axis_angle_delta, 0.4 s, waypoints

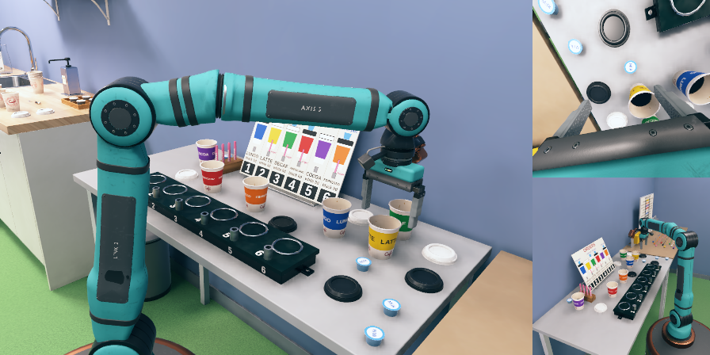R 645 -207 155, 0 0 -100, -32 95 0, 110. Base. Camera 60 -871 572, 37 85 -37, 92 -39 2

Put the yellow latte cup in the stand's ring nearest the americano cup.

position: 4.6 6.2 -2.5; rotation: 0.09 -0.08 0.99 4.4
base: 0.0 0.0 0.0
